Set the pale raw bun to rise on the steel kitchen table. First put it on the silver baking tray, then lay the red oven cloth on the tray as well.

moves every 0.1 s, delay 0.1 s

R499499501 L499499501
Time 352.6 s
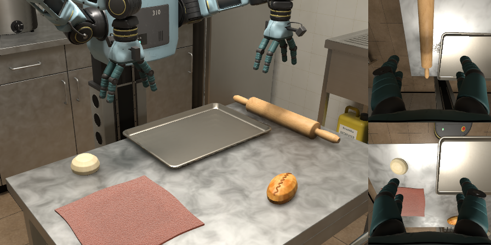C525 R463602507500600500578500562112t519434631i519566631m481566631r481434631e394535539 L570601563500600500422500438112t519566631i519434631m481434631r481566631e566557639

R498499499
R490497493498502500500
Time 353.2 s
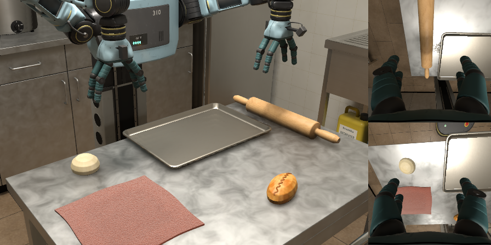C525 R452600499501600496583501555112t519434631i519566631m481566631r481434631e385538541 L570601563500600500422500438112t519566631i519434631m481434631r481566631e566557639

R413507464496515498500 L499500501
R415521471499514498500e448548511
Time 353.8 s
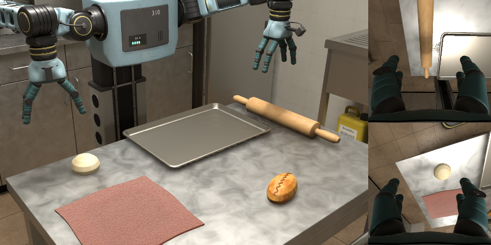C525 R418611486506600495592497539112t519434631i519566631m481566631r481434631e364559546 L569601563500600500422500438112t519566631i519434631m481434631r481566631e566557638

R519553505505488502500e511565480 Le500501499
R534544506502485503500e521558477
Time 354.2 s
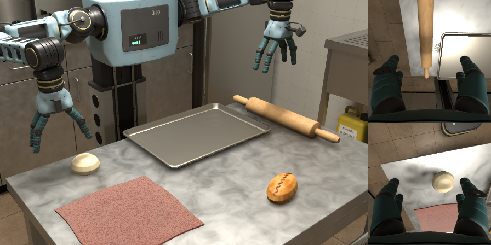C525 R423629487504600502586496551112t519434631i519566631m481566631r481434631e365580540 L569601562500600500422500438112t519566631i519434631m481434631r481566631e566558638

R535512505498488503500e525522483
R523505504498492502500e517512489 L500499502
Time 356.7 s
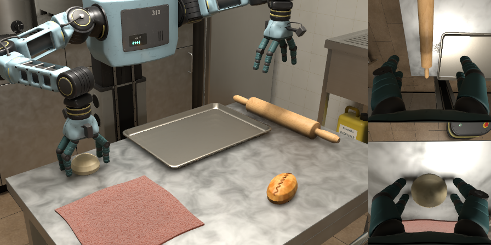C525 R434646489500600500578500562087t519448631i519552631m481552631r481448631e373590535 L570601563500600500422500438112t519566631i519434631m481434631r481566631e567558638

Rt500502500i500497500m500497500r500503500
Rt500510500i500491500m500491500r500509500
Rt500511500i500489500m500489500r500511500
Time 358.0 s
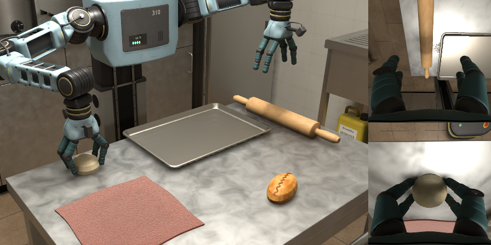C525 R434646489500600500578500562055t519464631i519536631m481537631r481463631e373590535 L569601563500600500422500438112t519566631i519434631m481434631r481566631e566558638

R507477506500492500500t500502500i500498500m500497500r500503500
R516471511499488500500
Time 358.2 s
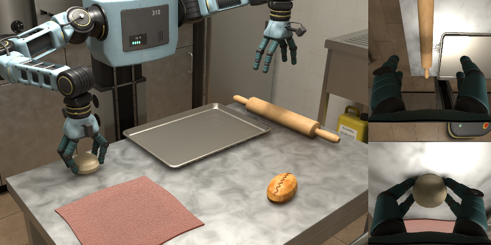C525 R434644489500600500577500564053t519465631i519535631m481536631r481464631e373590535 L569601563500600500422500438112t519566631i519434631m481434631r481566631e566558638

R529472519499485500500
R541480527500482500500
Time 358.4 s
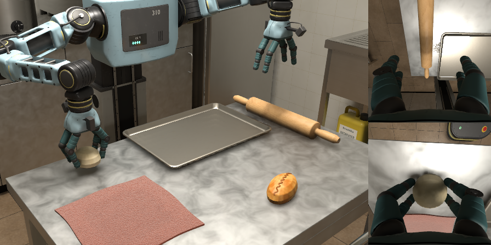C525 R437639491500600500572500569053t519466631i519535631m481535631r481465631e375590534 L569601563500600500422500438112t519566631i519434631m481434631r481566631e567558638

R550490532500480501500
R553496535500479501500t500501500
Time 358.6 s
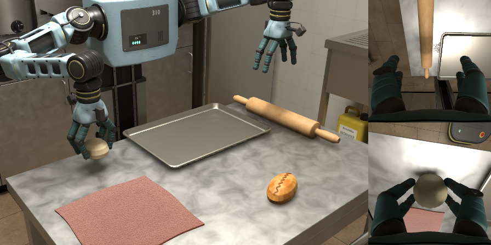C525 R444636495500600500565500576052t519466631i519534631m481535631r481465631e379593532 L569601563500600500422500438112t519566631i519434631m481434631r481566631e566558638

R555498535500479500500
R555499536500480500500e542512486
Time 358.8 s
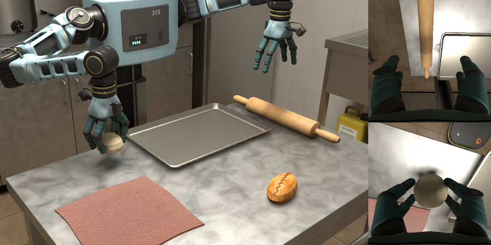C525 R453635501499600499555501584052t519466631i519534631m481535631r481465631e386597529 L570601563500600500422500438112t519566631i519434631m481434631r481566631e566558638

R555499536500480499500e543503486
R554499536500480500500e543499487
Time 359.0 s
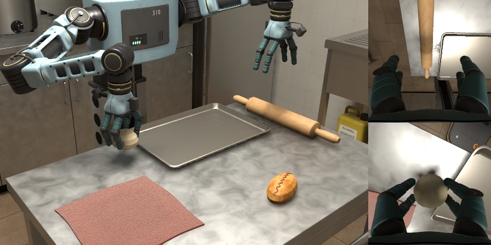C525 R463635507499600499545501589052t519466631i519534631m481535631r481465631e393598527 L570601563500600500422500438112t519566631i519434631m481434631r481566631e566558638

R554500535501480499500e545494488
R553502535501480500500e548496491
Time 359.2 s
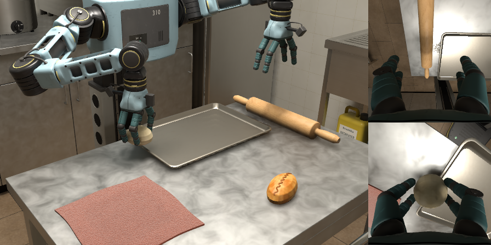C525 R472635512499600499534501594052t519466631i519534631m481535631r481465631e401598525 L570601563500600500422500438112t519566631i519434631m481434631r481566631e567558638

R548507532500482499500e544499495
R540516527500486499500
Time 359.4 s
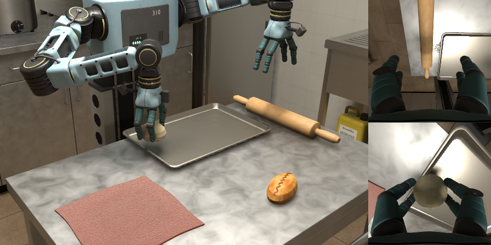C525 R478636517499600500526500597052t519466631i519534631m481535631r481465631e405597524 L570601563500600500422500438112t519566631i519434631m481434631r481566631e567558638

R527522519500492499500
R515524511
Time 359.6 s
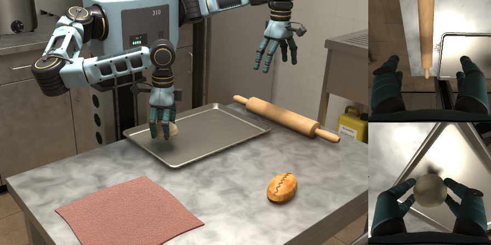C525 R486637521499600500516501599052t519466631i519534631m481535631r481465631e411597523 L570601563500600500422500438112t519566631i519434631m481434631r481566631e567557639

R506518505
R501511502
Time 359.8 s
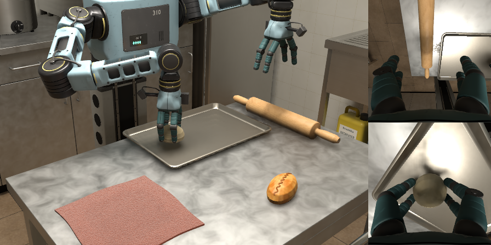C525 R490643524499600500513500599052t519466631i519534631m481535631r481465631e415600524 L570601563500600500422500438112t519566631i519434631m481434631r481566631e567557639

hold
hold
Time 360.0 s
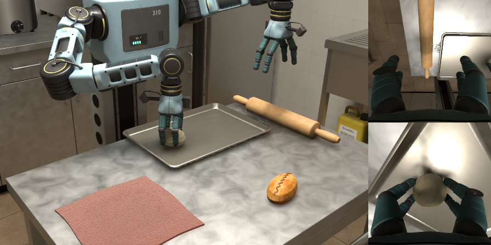C525 R490644524499600500513500599052t519466631i519534631m481535631r481465631e415600524 L570601563500600500422500438112t519566631i519434631m481434631r481566631e567557639

hold
hold
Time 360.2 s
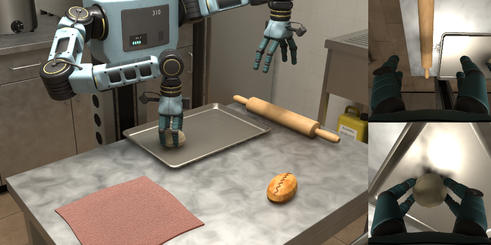C525 R490645524500600500513500599052t519466631i519534631m481535631r481465631e415600524 L570601563500600500422500438112t519566631i519434631m481434631r481566631e567558639

hold
hold
R499500500
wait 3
R499499501m500499500r500501500
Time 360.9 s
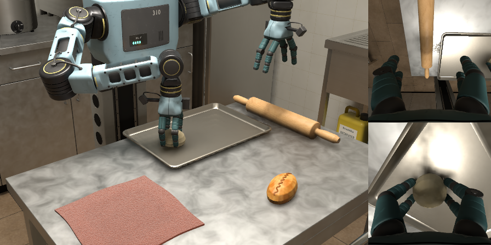C525 R490645524500600500513500599052t519466631i519534631m481535631r481465631e414600524 L570601563500600500422500438112t519566631i519434631m481434631r481566631e567558639

R499499501500499500500t500498500i500502500m500502500r500498500
Rt500493500i500507500m500506500r500494500
Rt500490500i500510500m500509500r500491500
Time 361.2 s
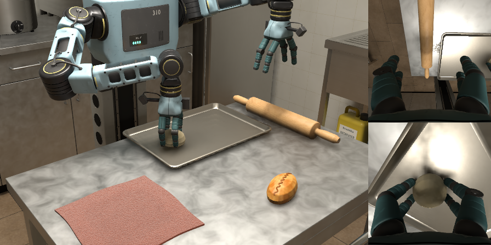C525 R490645524500600500513500599054t519465631i519535631m481536631r481464631e414600524 L570601563500600500422500438112t519566631i519434631m481434631r481566631e567558639

Rt500491500m500508500r500492500
Rt500495500
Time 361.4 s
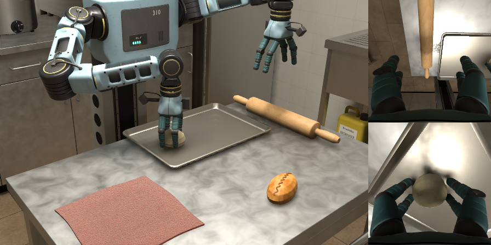C525 R490645524500600500513500599067t519458631i519541631m481541631r481459631e414600524 L570601563500600500422500438112t519566631i519434631m481434631r481566631e567558639

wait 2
R499498501i500501500
R499488501
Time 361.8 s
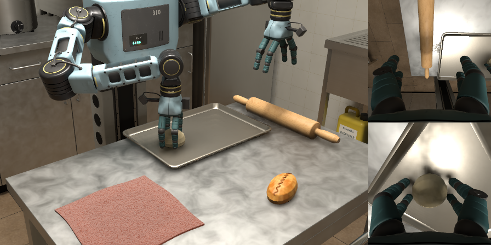C525 R490645524500600500513500599073t519455631i519544631m481545631r481455631e414600524 L570601563500600500422500438112t519566631i519434631m481434631r481566631e567558639

R499475500
R498459497e503475493
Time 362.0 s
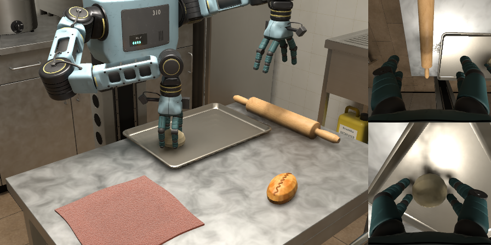C525 R490644524500600500513500599073t519455631i519545631m481545631r481455631e414600524 L570601563500600500422500438112t519566631i519434631m481434631r481566631e567558639

R496451492500499500500e500463491
R488457476500494500500e492464492
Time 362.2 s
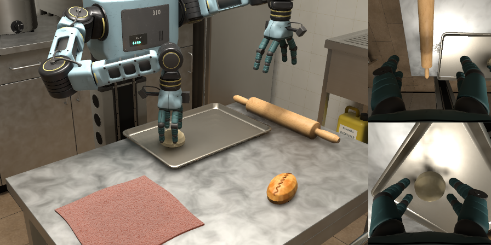C525 R490638523500600500513500599073t519455631i519545631m481545631r481455631e415598523 L570601563500600500422500438112t519566631i519434631m481434631r481566631e567558639

R481471459500487500500e487473495
R475487445500482500500e482486498
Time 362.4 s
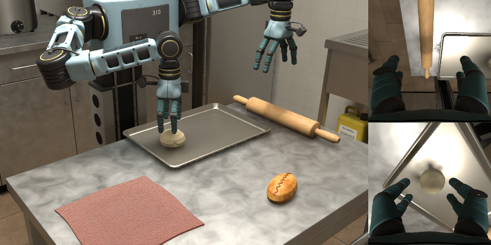C525 R488629519500600500509500600073t519455631i519545631m481545631r481455631e412589521 L570601563500600500422500438112t519566631i519434631m481434631r481566631e567558639

R472496439500480500500
R471501437500479500500
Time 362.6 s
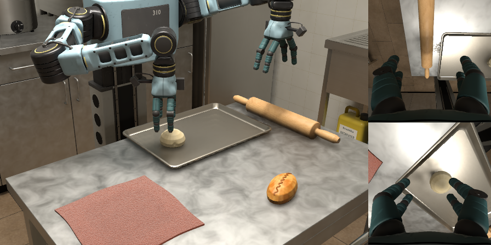C525 R485627512500600500501500600073t519455631i519545631m481545631r481455631e411587521 L570601563500600500422500438112t519566631i519434631m481434631r481566631e567558639

R471503437499479500500
R471503437499478500500
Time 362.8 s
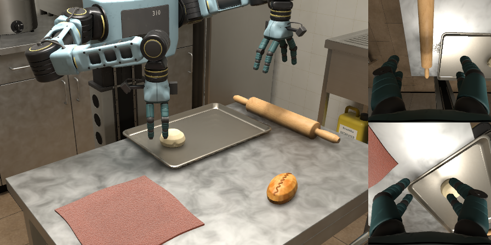C525 R479627499500600501486499599073t519455631i519545631m481545631r481455631e407586521 L570601563500600500422500438112t519566631i519434631m481434631r481566631e566558639

R471503437499478500500
R470503437499478500500
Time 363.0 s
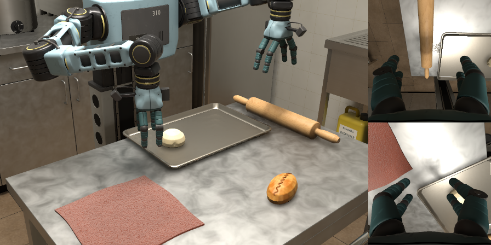C525 R476627491500600501477499597073t519455631i519545631m481545631r481455631e407586521 L570601563500600500422500438112t519566631i519434631m481434631r481566631e567558639

R470504437499479500500
R471506437498479500500
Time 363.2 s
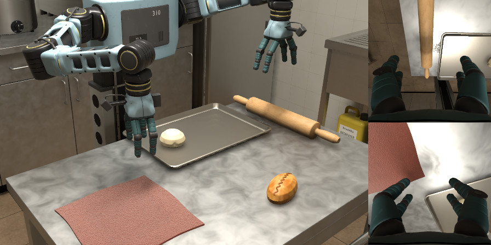C525 R470628478500600501462499593073t519455631i519545631m481545631r481455631e408584521 L570601563500600500422500438112t519566631i519434631m481434631r481566631e567558639

R473510439498479500500
R476521448498483501500
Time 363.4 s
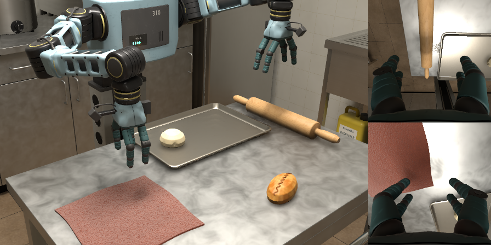C525 R466629470501600502454499589073t519455631i519545631m481545631r481455631e410584521 L570601563500600500422500438112t519566631i519434631m481434631r481566631e567558639

R481530459498488501500
R487535475
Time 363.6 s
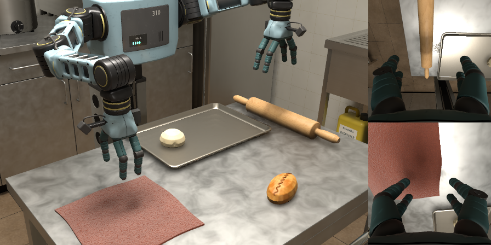C525 R462631460501600502444499583073t519455631i519545631m481545631r481455631e416583521 L570601563500600500422500438112t519566631i519434631m481434631r481566631e567558639

R493532487
R496522496
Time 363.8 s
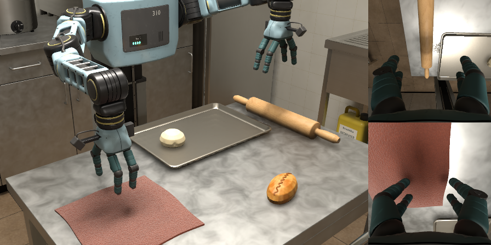C525 R460637454501600502440499580073t519455631i519545631m481545631r481455631e422583521 L570601563500600500422500438112t519566631i519434631m481434631r481566631e567558639

hold
hold
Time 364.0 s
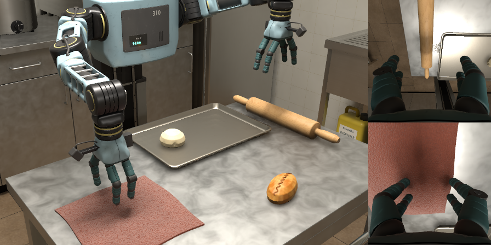C525 R459642453500600501440499580073t519455631i519545631m481545631r481455631e425585522 L570601563500600500422500438112t519566631i519434631m481434631r481566631e567558639

hold
R500500503
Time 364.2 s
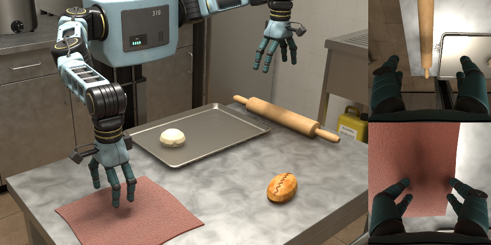C525 R459643453500600500440500580073t519455631i519545631m481545631r481455631e425585522 L570601563500600500422500438112t519566631i519434631m481434631r481566631e567558639

hold
R500501503
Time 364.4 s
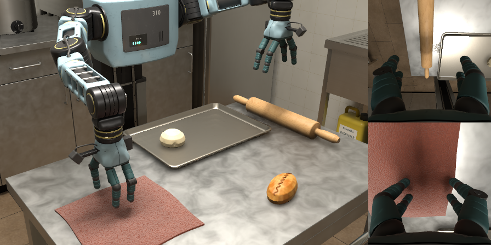C525 R459643453500600500440500580073t519455631i519545631m481545631r481455631e425585522 L570601563500600500422500438112t519566631i519434631m481434631r481566631e567558639

R501502502
R503504502499500500500
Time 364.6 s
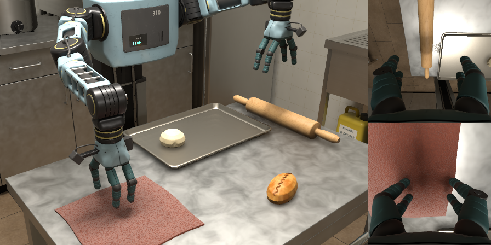C525 R459643453500600500440500580073t519455631i519545631m481545631r481455631e425585522 L570601563500600500422500438112t519566631i519434631m481434631r481566631e567558639

R504504502
R503505503
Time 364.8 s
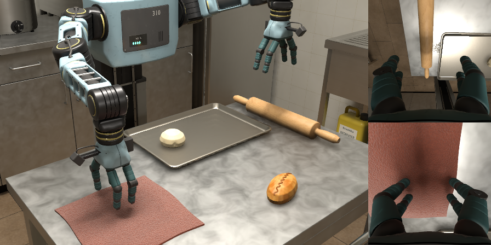C525 R460644452500600500440500580073t519455631i519545631m481545631r481455631e426585522 L570601563500600500422500438112t519566631i519434631m481434631r481566631e567558639

R501506503
R500506503
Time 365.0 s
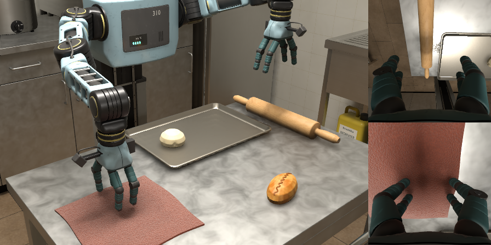C525 R460645452500600499440501580073t519455631i519545631m481545631r481455631e427586522 L570601563500600500422500438112t519566631i519434631m481434631r481566631e567558639

R499507502
R499506502
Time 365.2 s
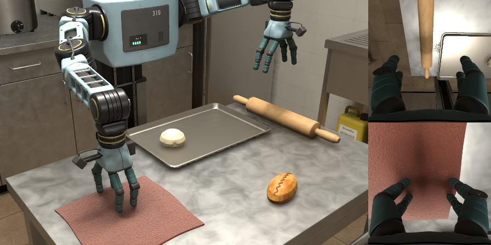C525 R460646452500600499440501580073t519455631i519545631m481545631r481455631e427586523 L570601563500600500422500438112t519566631i519434631m481434631r481566631e567558639

R500506503
R499504503
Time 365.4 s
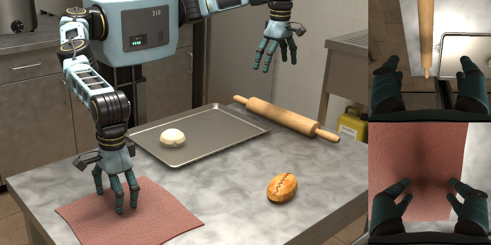C525 R460647452500600499440500580073t519455631i519545631m481545631r481455631e429586523 L570601563500600500422500438112t519566631i519434631m481434631r481566631e567558639

R499499503
hold
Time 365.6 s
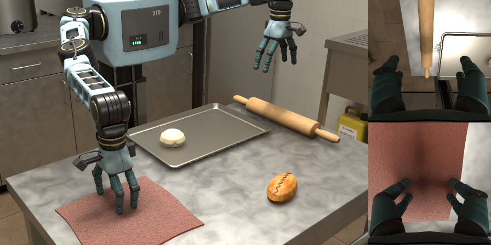C525 R460647453500600499440500580073t519455631i519545631m481545631r481455631e429586523 L570601563500600500422500438112t519566631i519434631m481434631r481566631e567558639

hold
hold
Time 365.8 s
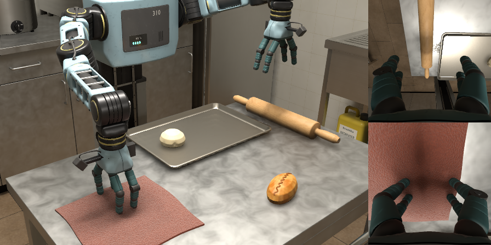C525 R460647453500600499440500580074t519455631i519545631m481545631r481455631e428586523 L570601563500600500422500438112t519566631i519434631m481434631r481566631e567558639

hold
hold
Rt500510500i500490500m500491500r500510500
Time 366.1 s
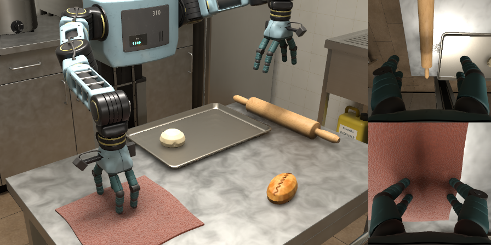C525 R460647453500600499440500580074t519455631i519545631m481545631r481455631e428586523 L570601563500600500422500438112t519566631i519434631m481434631r481566631e567558639

R499500502t500512500i500488500m500488500r500512500
R499501502t500512500i500488500m500488500r500512500
